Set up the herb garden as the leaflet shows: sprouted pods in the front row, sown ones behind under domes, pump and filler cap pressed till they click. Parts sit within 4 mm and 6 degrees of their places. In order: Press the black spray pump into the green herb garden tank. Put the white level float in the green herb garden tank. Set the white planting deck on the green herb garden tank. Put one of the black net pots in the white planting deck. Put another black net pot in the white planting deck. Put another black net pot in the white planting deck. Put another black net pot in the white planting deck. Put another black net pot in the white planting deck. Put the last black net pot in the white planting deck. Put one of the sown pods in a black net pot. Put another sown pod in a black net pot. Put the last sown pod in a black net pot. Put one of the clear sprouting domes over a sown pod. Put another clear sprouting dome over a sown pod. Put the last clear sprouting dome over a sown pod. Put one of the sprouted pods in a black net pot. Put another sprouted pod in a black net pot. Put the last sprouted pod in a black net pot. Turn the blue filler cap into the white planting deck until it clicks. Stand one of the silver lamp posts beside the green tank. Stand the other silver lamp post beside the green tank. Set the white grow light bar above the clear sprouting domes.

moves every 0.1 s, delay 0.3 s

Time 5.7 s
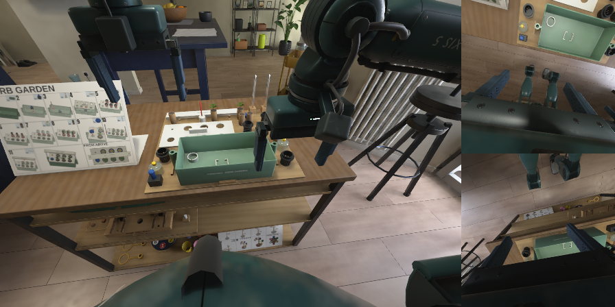C544 R526566304499600500401500489110e601523298 L460543324499600500599501511110e404500277 E494544

hold
R500500500500506500500 L498502500502502500500
R500500500500515500500 L496506500505505500500
R500500500500527500500 L494510500509509500500
R500500500500538500500 L493513500512512500500
R500500500500545500500e500491496 L492513501515514500500
R500500500500547500500 L493512501516515499500
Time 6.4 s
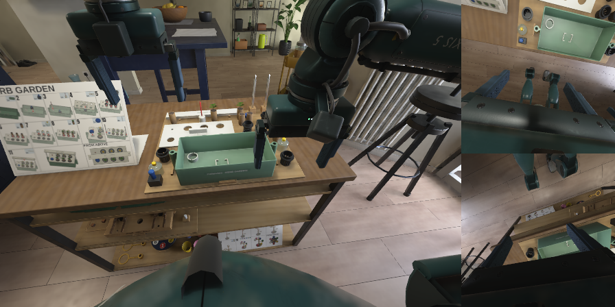C544 R526566304499600500401499510110e601523297 L459546324499600507600500504110e400501275 E494544

R500500500500547500500 L494511501516516498500
R500500500500548500500e500490495 L495511501515516497500
R500500500500548500500 L495510501515516496500
R500499500500548500500 L495509501515516495500
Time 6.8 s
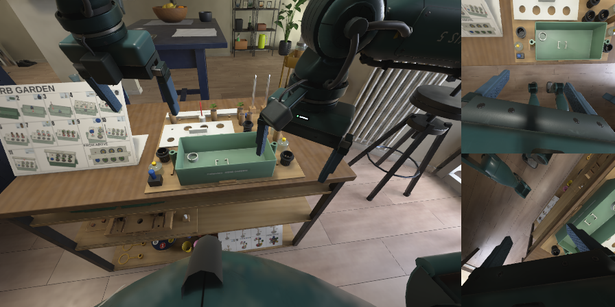C544 R526566304500600500427499569110e601520296 L456551324504596528599501483110e390505269 E494544

R500500500500541500500 L496509501515515494500
R500500500500532500500e500492496 L496510500514515493500e475524476
R500500500500519500500 L496510499514516493500
R500500499500508500500 L495511498513516492500
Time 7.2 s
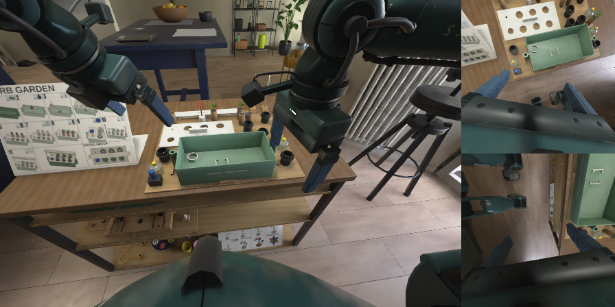C544 R526566304499600500485500599110e601516294 L454555325519587545592500461110e380514262 E494544

R500500500 L495511499511513493500
L495509499508510494500
L497506499505506496500
hold
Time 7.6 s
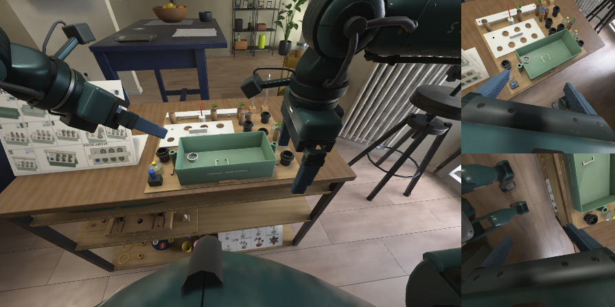C544 R526566304499600500503500600110e601515293 L452559324539575554581500442110e371526251 E494544

hold
L500500500
hold
R500497500e500497500 L500497500e500496499
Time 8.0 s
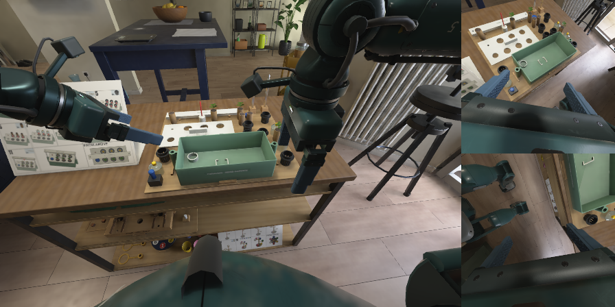C544 R526566304499600500502500600110e601514293 L452561324544571555578500437110e368529248 E494544

R500490500e500490500 L500490500e500489500
R500482500e500482500 L500481500e500482500
R500478500e500478500 L500477500e500478500
R500479500e500478501 L500479500e500478500
R500484500e500483501 L500485500e500482500
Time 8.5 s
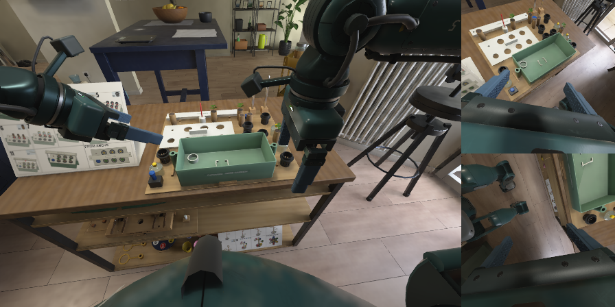C544 R526565304499600500502500600110e601514293 L452561324544571555578500438110e368529248 E494544

hold
hold
hold
hold
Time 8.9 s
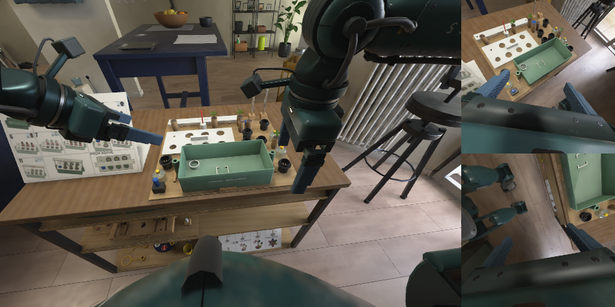C544 R526566304499600500502500600110e601515294 L452561324544571555578500438110e368529248 E494544

L500499500
B500500501
B500499506
B501498515
B502498527
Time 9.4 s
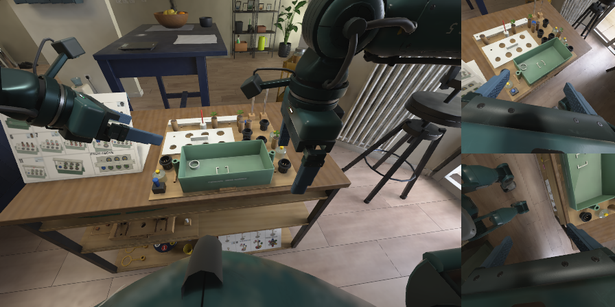C544 R526566304499600500502500600110e601515293 L452561324544571555578500438110e368529248 E494544

B502497538
R499500500 B503496548
B503494556
B504494564
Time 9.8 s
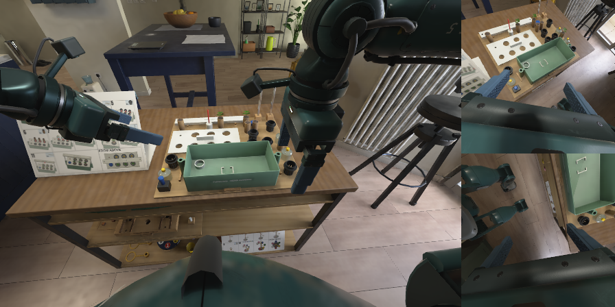C544 R526566304499600500502500600110e602515292 L452561324544571555578500438110e369529249 E494544

B504493571
B505493577
B505493580
B506493582
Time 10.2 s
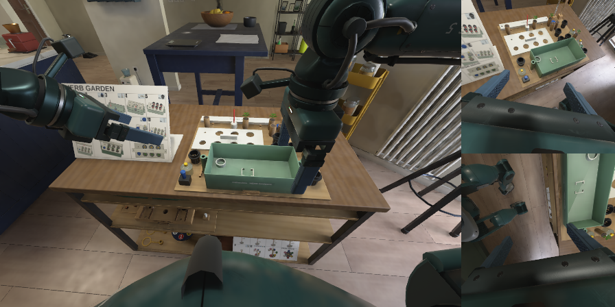C544 R526566304499600500502500600110e601515294 L452561324544571555578500438110e368529248 E494544

B505492583
B505492584
B505493581
B505493577
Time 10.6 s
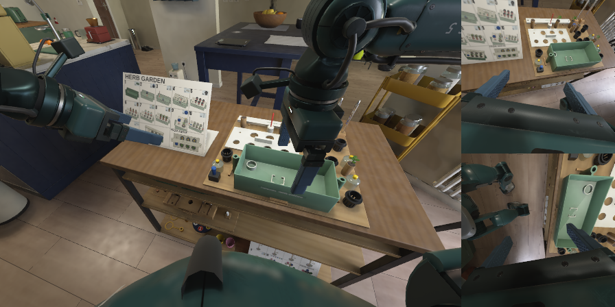C544 R526566304500600500502500600110e601515293 L452561324544571555578500438110e368529248 E494544

B505493572
B504494566
B504495558
B503496549
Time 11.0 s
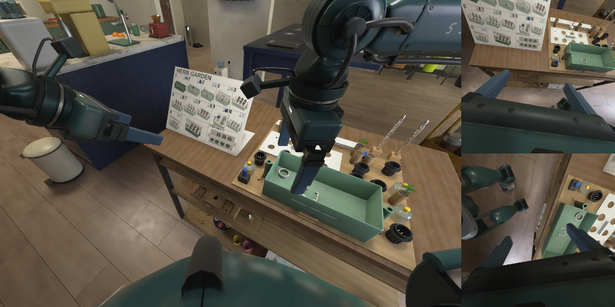C544 R526566304500600500502500600110e601515293 L452561324544571555578500438110e369529248 E494544

B502496540
B501497529
B501498519
hold
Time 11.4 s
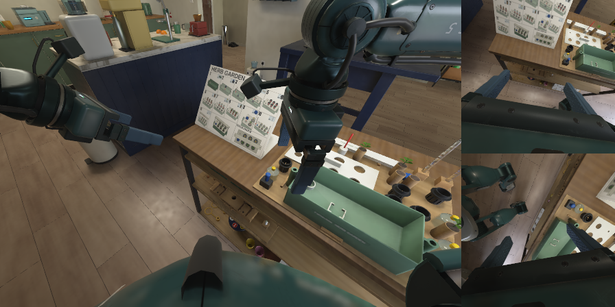C544 R526566304500600500502500600110e601515293 L452561324544571555578500438110e369529248 E494544

hold
hold
hold
hold
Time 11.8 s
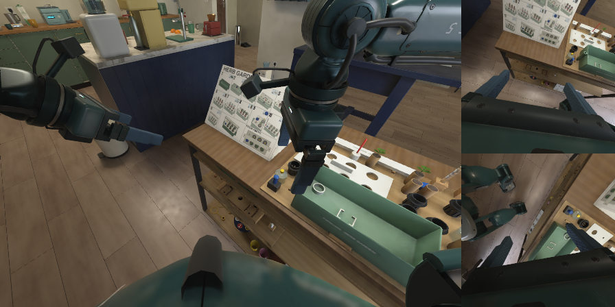C544 R526566304500600500502500600110e601515293 L452561324544571555578500438110e368529248 E494544

E498500
E481500
E451500
E420500
E402499
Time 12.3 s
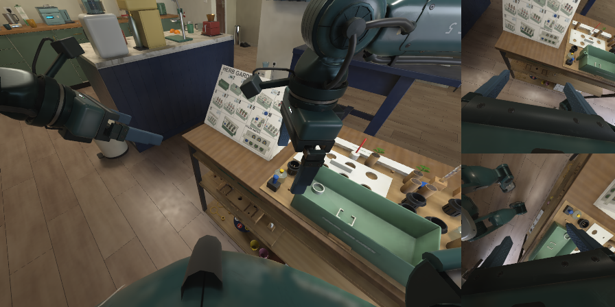C544 R525566304499600500501500600110e600515295 L450561323543571556579500439110e368529246 E493544

E405499
E431499
hold
hold
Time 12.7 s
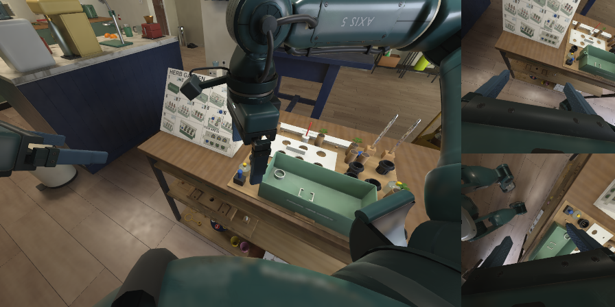C543 R497566309499600500466500594110e571515326 L420561301522571567595500470110e370529200 E473544

hold
hold
hold
hold
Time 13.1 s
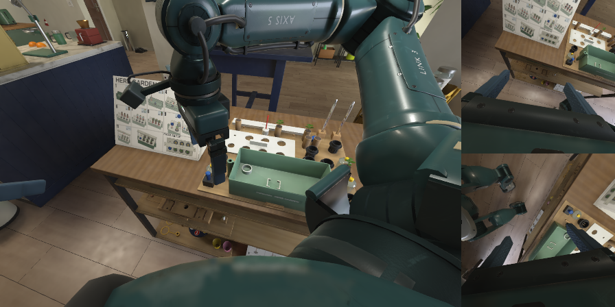C543 R486566308499600500454500589110e557515334 L411561289512571569598500483110e375529183 E465544

hold
R499499501
R498497506499503502500
R496494513499507506500e511510502
R495491523498511509500e517518503
R496488534498515511500e523522502
R500485546497520513500e529525499
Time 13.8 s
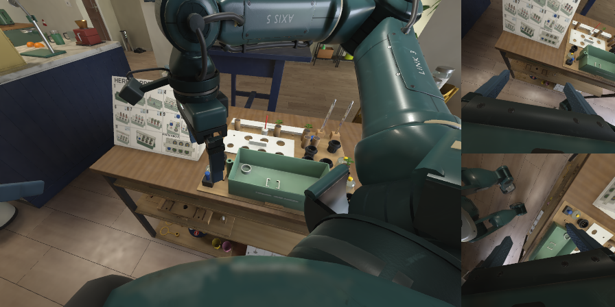C543 R485565310496600499458499591110e559516335 L411561289512571570599500483110e375529183 E465544

R508484557497525515500e535529496
R520484568498531515500e539531492
R536486576499535514500e543531486
R553489579499538512500e544527480
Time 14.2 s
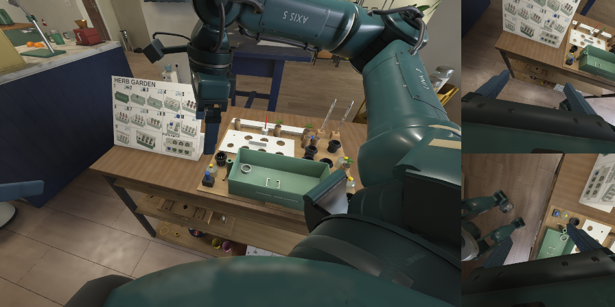C543 R485559325480598498479498598110e566523335 L411561289512571570599500483110e375529183 E465544

R572492579499540510500e547524473
R588494573500541508500e546519468
R602495563501542505500e543513464
R609495549502541502500
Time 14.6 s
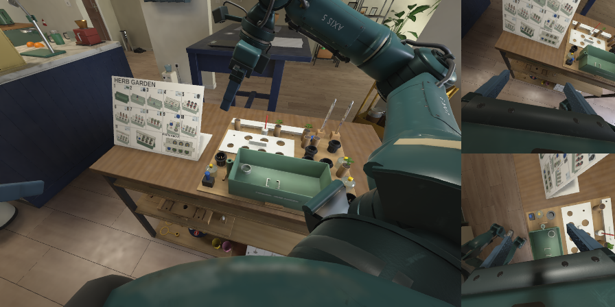C543 R506554360462592513537502593110e588538327 L411561289512571570599500483110e375529182 E465544

R611493535503539501500
R605491520503535499500e527499464 Le500501500
R596488509503531498500e521493467
R581487502502525497500e516492472
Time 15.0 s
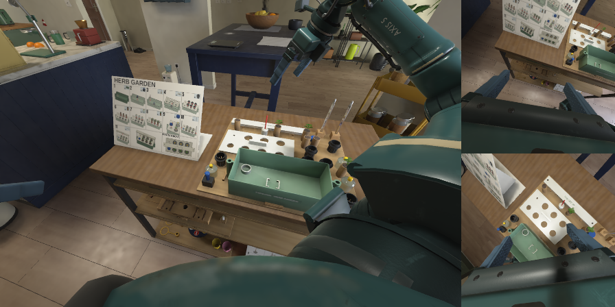C543 R550552382471589534582505557110e604542311 L411561289512571570599500483110e375529182 E465544

R562488498502519498500e511493479
R542492496502514498500
R523495497501508498500
hold
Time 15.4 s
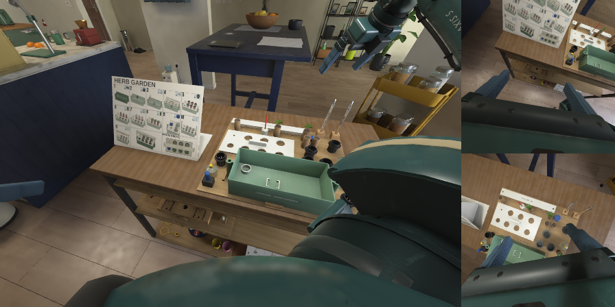C543 R585547384488589545597502523110e612540300 L411561289512571570599500483110e374530183 E465544

hold
hold
hold
R492499498
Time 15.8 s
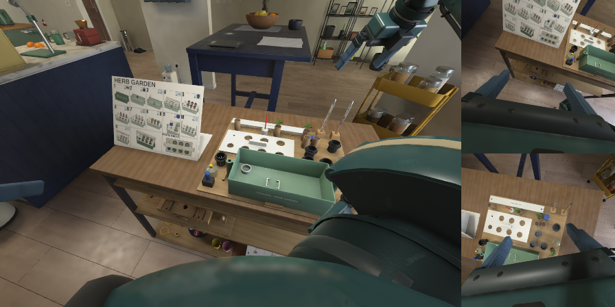C543 R591546383492588546599500516110e613539297 L411561289512571570599500483110e375530183 E465544

R483500495499501500460
R468510490498502500460
R456522485497503500460
R450532483495503499460
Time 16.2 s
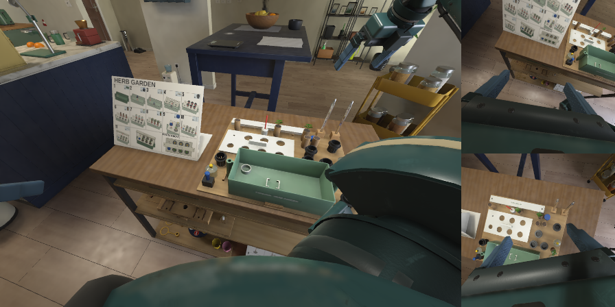C543 R587546382493589546599500516108e612539298 L411561289512571570599500483110e374529183 E465544

R449535483494504499466
R450536483493505500500
R450535482493505500500
R450535482493505500500
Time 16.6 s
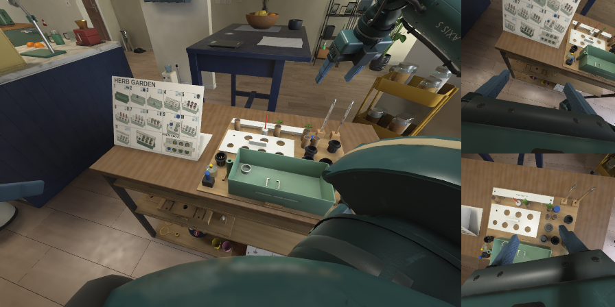C543 R568557376496591541599499511072e612539299 L411561289512571570599500483110e375529183 E465544

R450535482493506500500
R450535482492506500500
R450535483492506500500
R450535483492507501500
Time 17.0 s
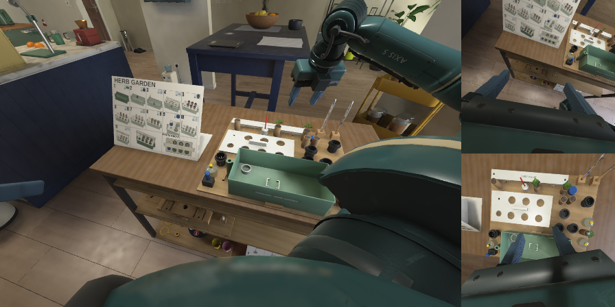C543 R547572368499595532600500503056e606542309 L411561289512571569599500483110e375529183 E465544

R449535482492507501500e468517531
R449535482492506501500
R449533483493506501500
R449535483493506501500
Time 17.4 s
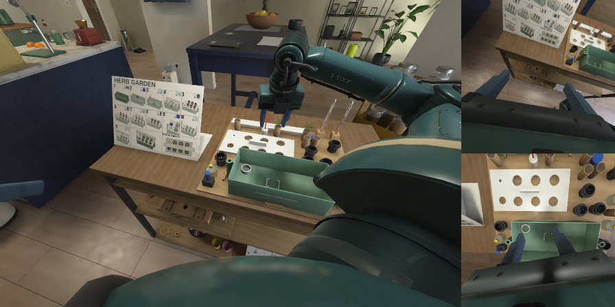C543 R526587361501598520600500493056e594549323 L411561289512571569599500483110e375529183 E465544

R450534483493505501500
R450534483494505501500
R449534483494505502500
R450534483495504502500
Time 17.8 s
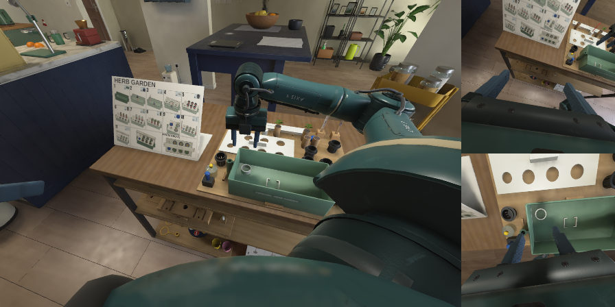C543 R505601354502600510599500485056e577558333 L411561289512571569599500483110e375530183 E465544

R453532484496503501500
R464524488497502501500
R478514493499502501500
R490507497
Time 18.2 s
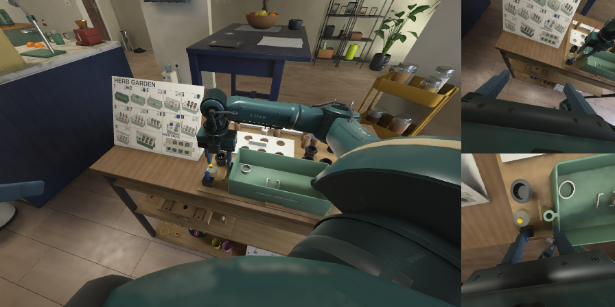C543 R484615347501600502598499479056e558568337 L411561289512571569599500483110e374529183 E465544

R495503499500500501500
R498501500
R499500500
hold
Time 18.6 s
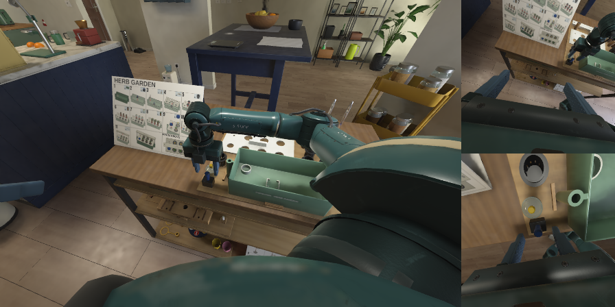C543 R478619345500600500597500477056e553570337 L411561289512571570599500483110e374530183 E465544

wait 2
R500505499500503500500
R501512498500505501500
R501523498499504501500
R501530499
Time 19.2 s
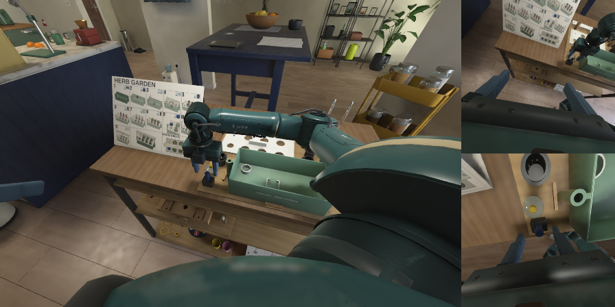C543 R477620345500600500597500476056e553571337 L411561289512571570599500483110e375530183 E465544

R500527500
R500519499500500500468
R500509500
R500504500
